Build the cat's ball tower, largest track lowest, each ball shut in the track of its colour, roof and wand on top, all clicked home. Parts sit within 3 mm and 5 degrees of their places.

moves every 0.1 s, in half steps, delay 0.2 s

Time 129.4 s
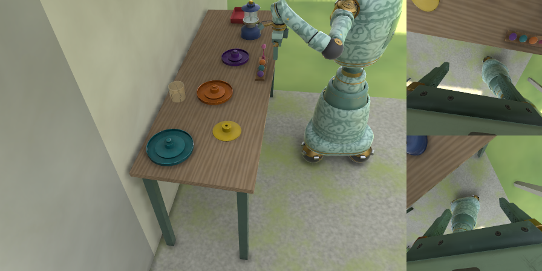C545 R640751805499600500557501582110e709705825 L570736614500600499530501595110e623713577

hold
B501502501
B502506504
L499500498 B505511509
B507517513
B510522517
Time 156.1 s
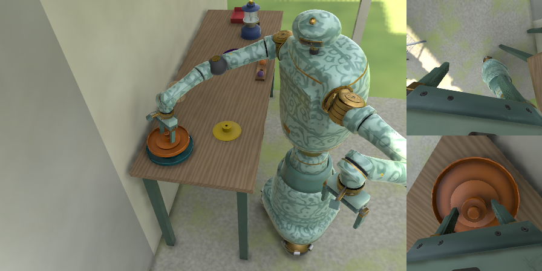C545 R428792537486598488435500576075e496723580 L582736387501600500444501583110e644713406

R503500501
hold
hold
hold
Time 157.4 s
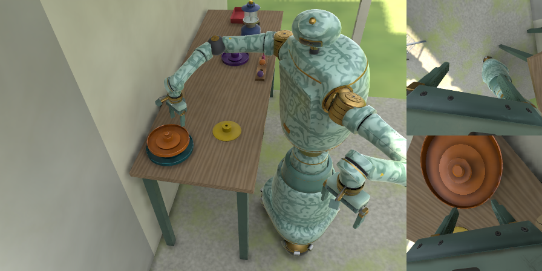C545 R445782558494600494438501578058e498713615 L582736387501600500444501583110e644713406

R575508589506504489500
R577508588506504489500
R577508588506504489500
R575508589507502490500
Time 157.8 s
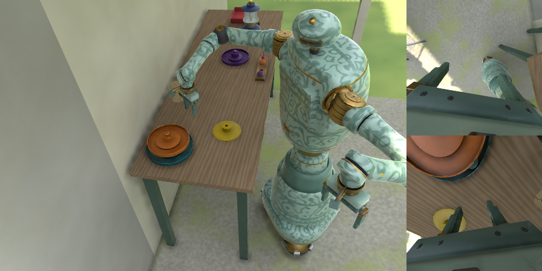C545 R462784577501600499440502580055e507712634 L582736387501600500444501583110e644713406

R575510589507502490500
R576510586508504488500
R576508586508504488500
R575508589506504489500
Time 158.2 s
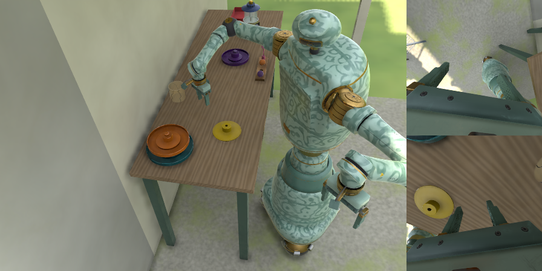C545 R478786596507600503442502582055e520712649 L582736387501600500444501583110e644713406

R576508591507504490500
R578508590507504490500
R576508586506504489500
R575508587508504488500
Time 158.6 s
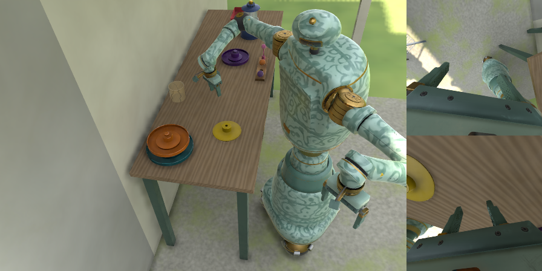C545 R492787612514599506445502583055e533712658 L582736387501600500444501583110e644713406

R575508589508504490500e587504526
R577508588507504490500e590506525
R576508586507504490500e590502519
R575506587507502490500e586500511
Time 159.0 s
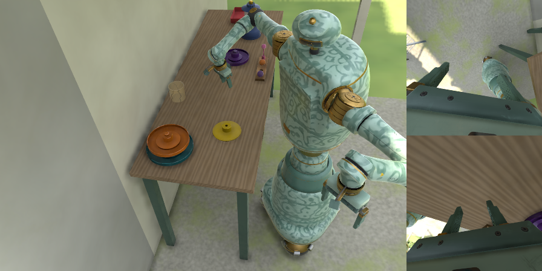C545 R510789634522597511448502585055e557713667 L582736387501600500444501583110e644713406

R575506589507502490500e586502505
R575508587507504490500e581500500
R574508585507504490500e571494496
R574506585507504490500e569496493
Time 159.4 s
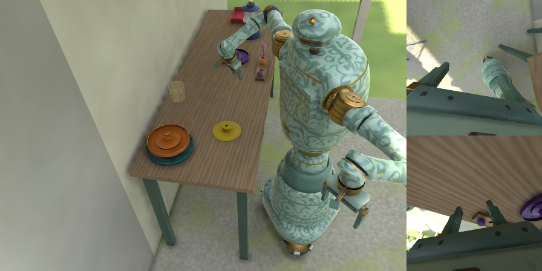C545 R527791653528595514450502586055e576713669 L582736387501600500444501583110e644713406

R574506585508504490500e564500491
R574506585507504490500e554500489
R574506585507504490500e551500488
R575506587507504490500e549504487
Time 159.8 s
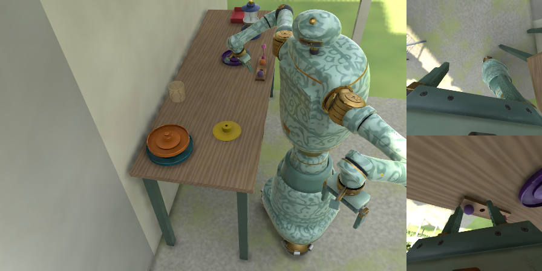C545 R543793671536592518453501588055e590713667 L582736387501600500444501583110e644713406

R571506584507502490500e538510487
R566504578507502492500e530510489
R556504565506502493500e526506490
R533502540505502496500e509506496
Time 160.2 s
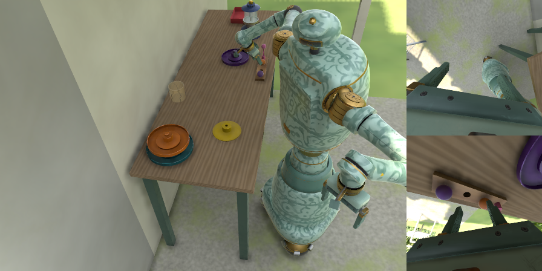C545 R559794690542588520455501589055e600714664 L582736387501600500444501583110e644713406

hold
hold
hold
hold
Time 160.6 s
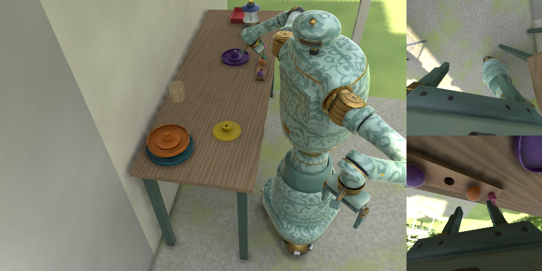C545 R565795697545587522456500590055e601715663 L582736387501600500444501583110e644713406

hold
hold
hold
R498500501
hold
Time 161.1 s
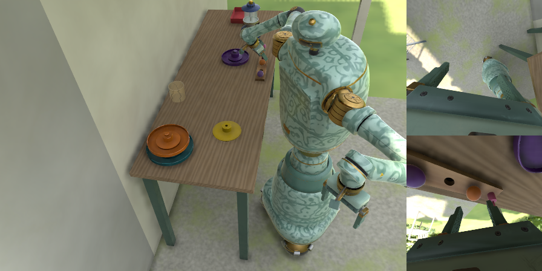C545 R564795697545587522456500590055e601715663 L582736387501600500444501583110e644713406

R500500500
hold
R500508500
R500522504
R498534505
R500538504
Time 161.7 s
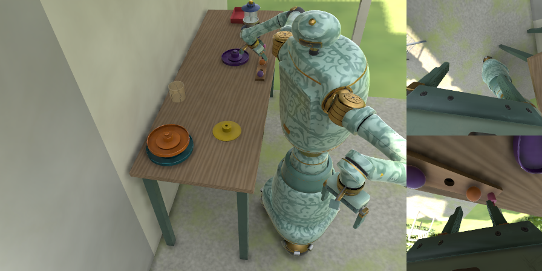C545 R564796697545587522456500590055e600716664 L582736387501600500444501583110e644713406

R499534503e496522500
R500524500e497520499
R502516499
R500510500
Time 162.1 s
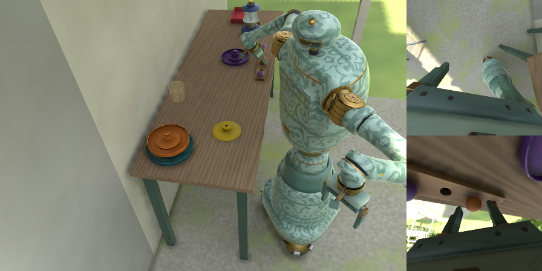C545 R564804698545587522456500590055e598720664 L582736387501600500444501583110e644713406

hold
R500500500
R500500500500500500480
hold
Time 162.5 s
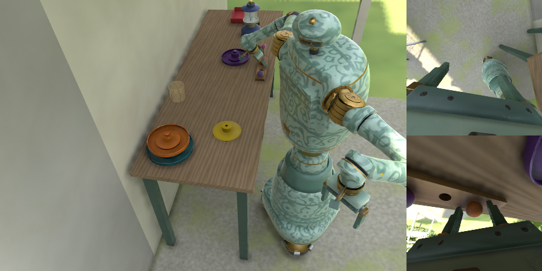C545 R564806698545587522456500590055e598721664 L582736387501600500444501583110e644713406

R500500500
hold
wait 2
R491480489501510502497
R477464473501520502500
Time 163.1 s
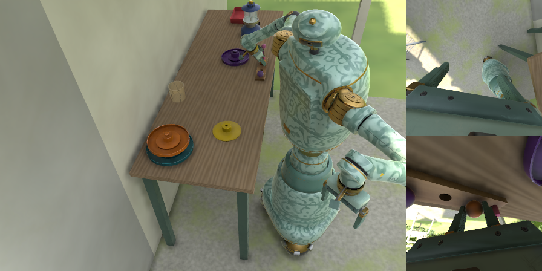C545 R564806698545587522456500590037e597721664 L582736387501600500444501583110e644713406

R457470449501524502500e468478512
R437482430501528502500e452482515
R428488423501532502500e435484516
R426490419501534502500e430486514
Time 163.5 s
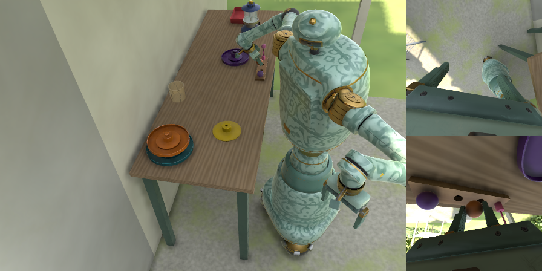C545 R555800687546587515473498596037e591716666 L582736387501600500444501583110e644713406

R425492418502534504500e430490510
R425490418502534504500e426490507
R426492419501534502500e431496503
R424492420502534504500e429500499
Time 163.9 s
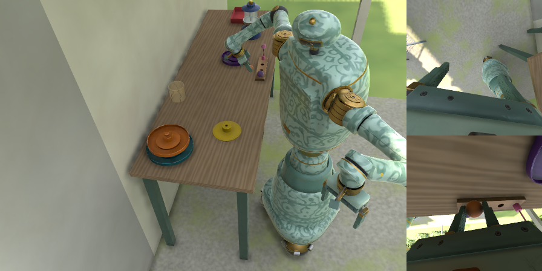C545 R539798670547588504498496600037e576713669 L582736387501600500444501583110e644713406

R424492420502532504500e432500496
R423490418502534504500e430500492
R423490418500534504500
R423492418500534504500
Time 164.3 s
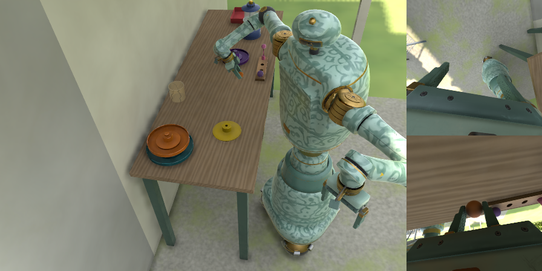C545 R522796652545589494523495597037e560713668 L582736387501600500444501583110e644713406

R424492420502534504500
R424490420502532504500
R424490420502534504500
R424492420502534505500
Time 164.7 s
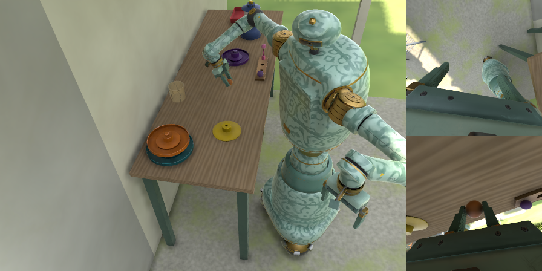C545 R506794634541590484547495588037e545713664 L582736387501600500444501583110e644713406

R422492421502534505500
R422490421500534504500
R423490423500532504500e439494462
R423490423502532505500
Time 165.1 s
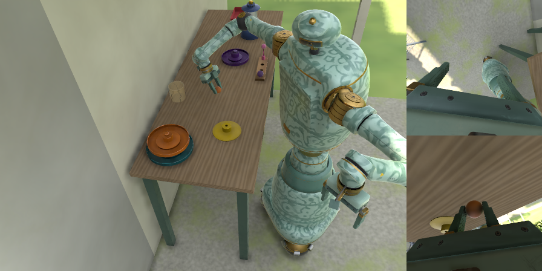C545 R489792616533591476568495573037e531713657 L582736387501600500444501583110e644713406

R423490423502534505500
R423492423502534504500
R423492423502532505500
R421492422502534505500
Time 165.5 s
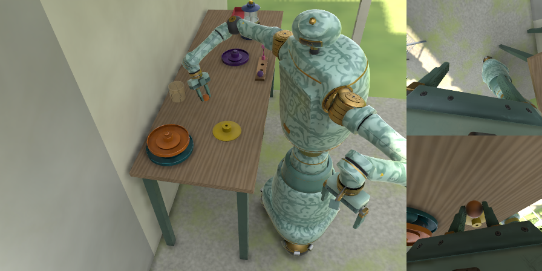C545 R472790599525592470584495554037e518713647 L582736387501600500444501583110e644713406

R421490424502534505500e448496438
R421490424502534505500e452492434
R421490424502534505500e454496428
R421490424502532505500e459500424
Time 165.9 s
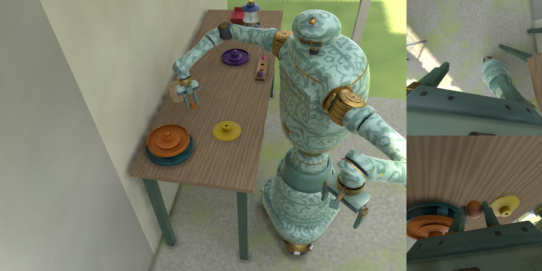C545 R455788581514593466595496530037e506712633 L582736387501600500444501583110e644713406

R422490426502532505500e460504417
R420490426501534506500e467504414
R427490432501530506500e474510413
R439492442502526505500e481520419
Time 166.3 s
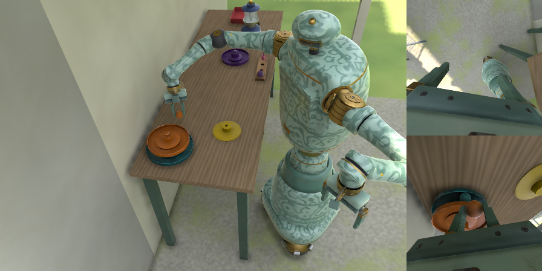C545 R438786564504594465600498506037e498713614 L582736387501600500444501583110e644713406

R464496470502516504500
R488500492
hold
hold
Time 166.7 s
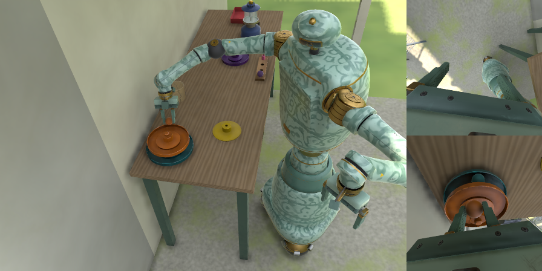C545 R430785556498594465600499493037e495715603 L582736387501600500444501583110e644713406

hold
hold
R499516503
R500532504
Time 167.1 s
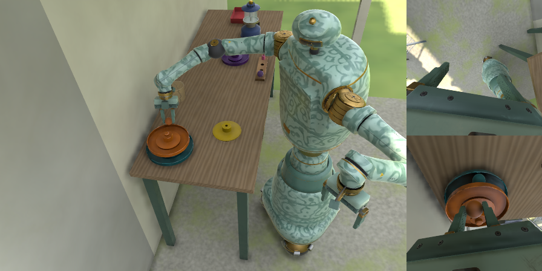C545 R430785556498594466600500493037e495715603 L582736387501600500444501583110e644713406

R499538503
R498534501
R501528502
R501518502
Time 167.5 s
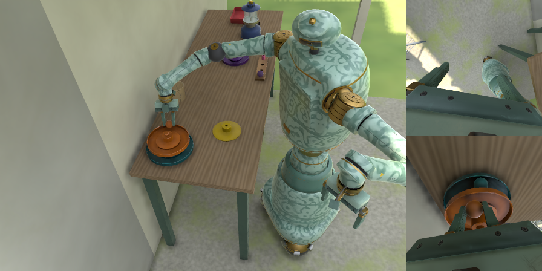C545 R429792556498594466600500493037e495720600 L582736387501600500444501583110e644713406

R500510500
hold
hold
hold
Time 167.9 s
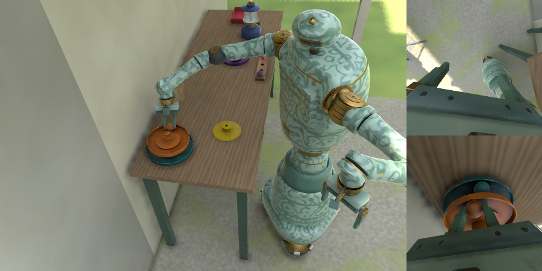C545 R429795556498594466600500493037e496722599 L582736387501600500444501583110e644713406

hold
hold
R503496501
hold
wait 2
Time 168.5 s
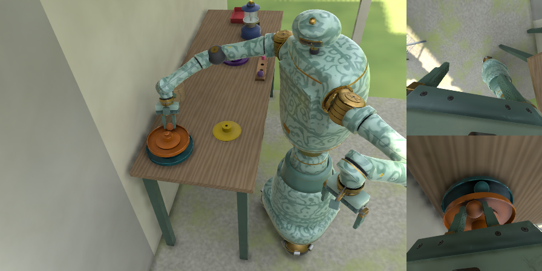C545 R429795556497594466600500493037e496722600 L582736387501600500444501583110e644713406

R500500500500500500510
hold
hold
hold
hold
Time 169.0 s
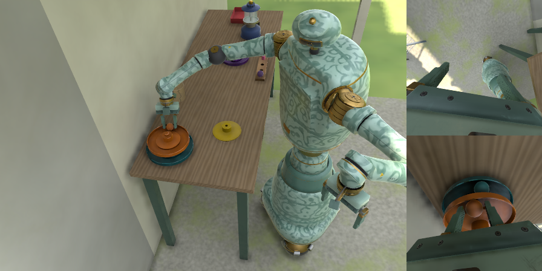C545 R429795556498594466600500493047e496722600 L582736387501600500444501583110e644713406

hold
R502466505503496501500
R509438516505494502500
R527448549508490503500
R546478582508486503500
R555496598509484505500e532468604
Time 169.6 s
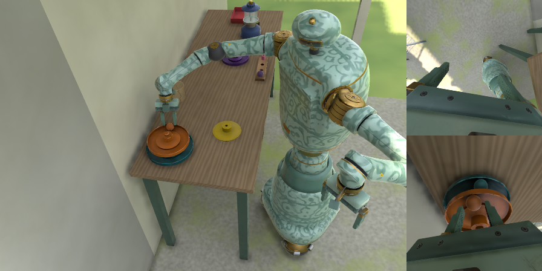C545 R431787559497595468600502496047e496715609 L582736387501600500444501583110e644713406

R556504600511484504528
R557504597511484504500
R555504598511484504500
R556506600510482502500
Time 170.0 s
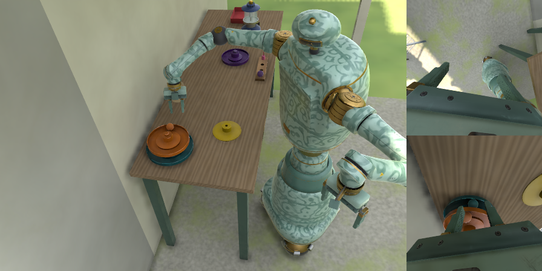C545 R442786580497597475600506508072e505709630 L582736387501600500444501583110e644713406

R556506600512482501500
R556504600512484503500
R556504600511484504500
R554504600511484504500
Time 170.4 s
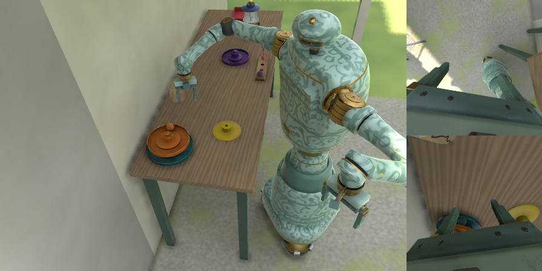C545 R454787601496598482597508521075e518709647 L582736387501600500444501583110e644713406

R554504600512484503500
R555504598511484504500
R555504596511482504500
R555504598512482503500
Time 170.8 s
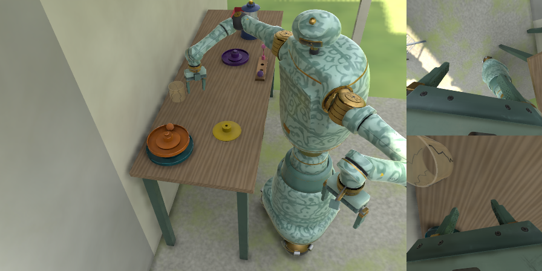C545 R466788623494599490594510534075e534711659 L582736387501600500444501583110e644713406

R553504597512484503500
R553504597511486504500
R553504597511484504500e581516518
R554504599511484504500e579520515
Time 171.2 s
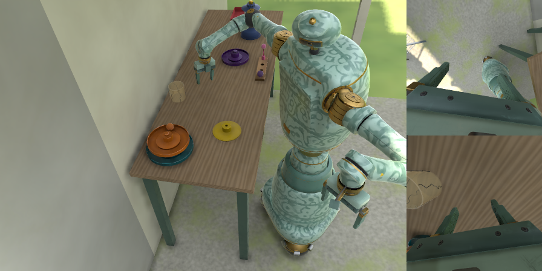C545 R476788642491600496589510545075e547713665 L582736387501600500444501583110e644713406

R553502597511484504500e575518510
R553502597511484506500e571516505
R553502597511484506500e569514502
R553504597511484504500e561514499
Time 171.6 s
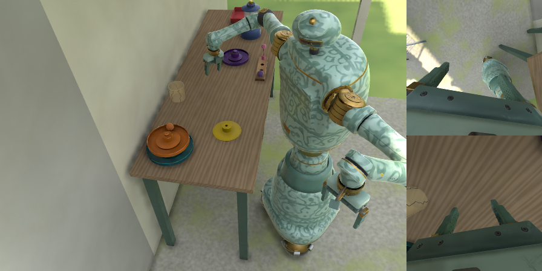C545 R489789666487599504581509558075e569717668 L582736387501600500444501583110e644713406

R553504597511484504500e555516495
R553502597511484506500e554518493
R553502597511484506500e547516492
R553502597512484503500e537522490
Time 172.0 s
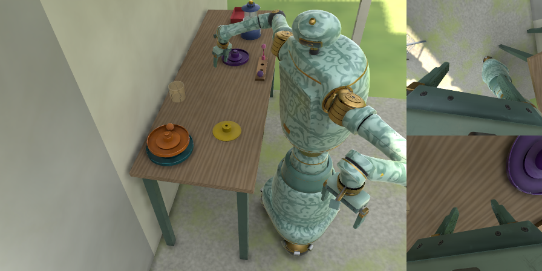C545 R501790687482598509573507568075e581721668 L582736387501600500444501583110e644713406

R552502595512484503500
R552504595511484506500
R552502595511484506500
R549500588511486504500
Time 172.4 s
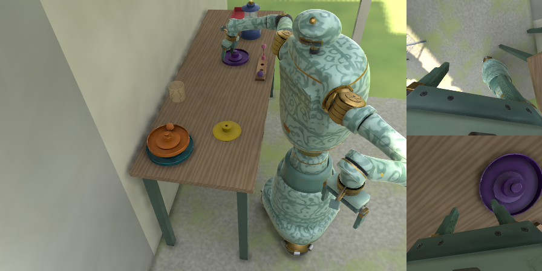C545 R512791709477596515564504577075e588725666 L582736387501600500444501583110e644713406

R538500575510488502500e496520495
R522500543505492502500
R507500515503498501500
hold
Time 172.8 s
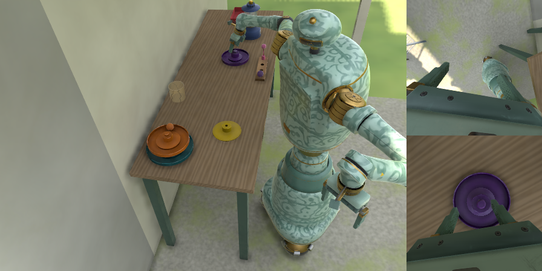C545 R522792726472594518556500583075e588729665 L582736387501600500444501583110e644713406

hold
hold
hold
hold
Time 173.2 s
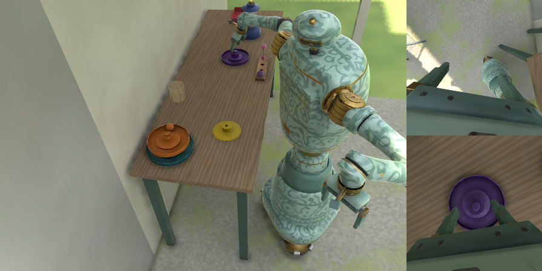C545 R522792727472594519556500583075e588729665 L582736387501600500444501583110e644713406

R497500499
hold
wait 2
R499516503
R499536503
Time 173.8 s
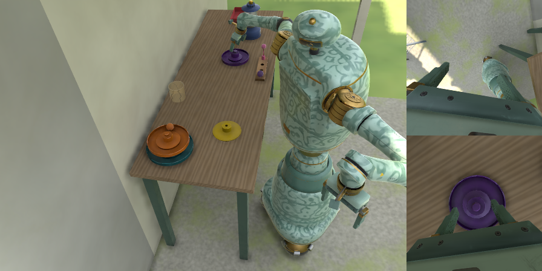C545 R522792727472594519556500583075e588729665 L582736387501600500444501583110e644713406

R499544503
R499544503
R499536503
R500526500
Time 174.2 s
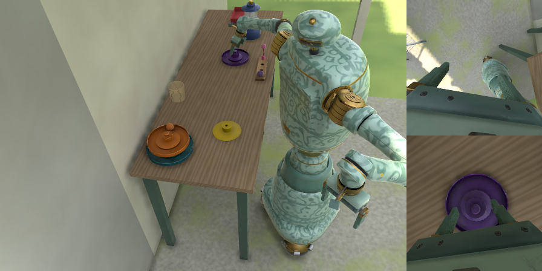C545 R522799727472594519556500583075e585733665 L582736387501600500444501583110e644713406

R502516499
R503508501
hold
hold
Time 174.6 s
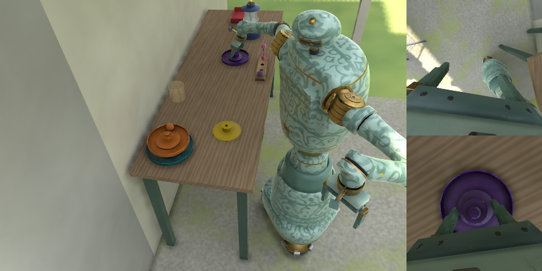C545 R522805728472594519556500583075e583734664 L582736387501600500444501583110e644713406

R499500498500500500460
R500500500500500500460
R500500500500500500460
R500500500500500500490
